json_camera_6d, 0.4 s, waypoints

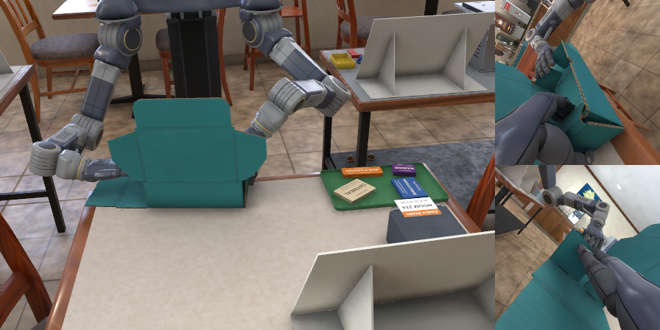R -269 69 1257, 59 74 33, 81 -55 -23, 30, tips 56 104 74, 26 145 96, 4 153 102, -17 145 97, -40 126 81. L -23 36 1235, -1 97 25, 100 2 -2, 50, tips 16 -16 124, 21 -84 125, 5 -78 125, -12 -87 122, -28 -83 109. Base. Camera 1428, -4 -87 -50
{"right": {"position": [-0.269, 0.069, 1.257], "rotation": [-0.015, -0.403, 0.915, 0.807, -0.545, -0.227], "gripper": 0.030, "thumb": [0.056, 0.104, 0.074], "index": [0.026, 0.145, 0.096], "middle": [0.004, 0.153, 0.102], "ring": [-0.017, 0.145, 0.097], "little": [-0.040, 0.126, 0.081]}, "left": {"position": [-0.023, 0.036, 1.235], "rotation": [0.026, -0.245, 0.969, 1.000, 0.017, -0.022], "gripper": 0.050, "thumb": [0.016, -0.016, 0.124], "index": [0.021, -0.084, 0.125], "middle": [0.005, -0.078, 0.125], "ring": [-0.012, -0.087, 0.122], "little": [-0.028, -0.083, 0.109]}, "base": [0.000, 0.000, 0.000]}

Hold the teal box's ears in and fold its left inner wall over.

{"right": {"position": [-0.267, 0.075, 1.262], "rotation": [-0.025, -0.405, 0.914, 0.821, -0.530, -0.212], "gripper": 0.031, "thumb": [0.056, 0.104, 0.074], "index": [0.033, 0.146, 0.091], "middle": [0.004, 0.153, 0.102], "ring": [-0.017, 0.145, 0.097], "little": [-0.040, 0.119, 0.089]}, "left": {"position": [-0.023, 0.037, 1.234], "rotation": [0.019, -0.236, 0.972, 1.000, 0.020, -0.015], "gripper": 0.037, "thumb": [0.015, -0.019, 0.124], "index": [0.021, -0.084, 0.125], "middle": [0.004, -0.078, 0.125], "ring": [-0.013, -0.087, 0.122], "little": [-0.027, -0.082, 0.109]}, "base": [0.000, 0.000, 0.000]}
